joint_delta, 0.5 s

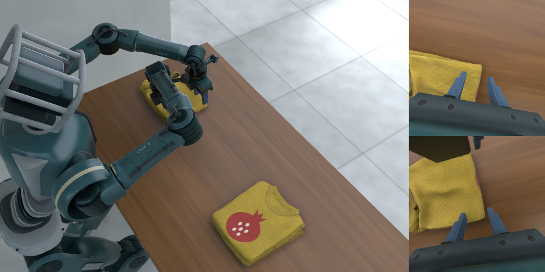R joints 108 3 -106 86 97 -74 84, 468 57 865, 21 0 -98, -4 -100 -1, 46. L joints 101 9 -105 59 -79 79 46, 600 50 865, 14 0 -99, -3 -100 0, 45. Torso joints 267. Base. Camera -117 -928 2132, 38 50 -78, 82 -57 4

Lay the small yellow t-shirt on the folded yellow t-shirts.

R470496482502471523505500 L476519485522480468514500 B500500500
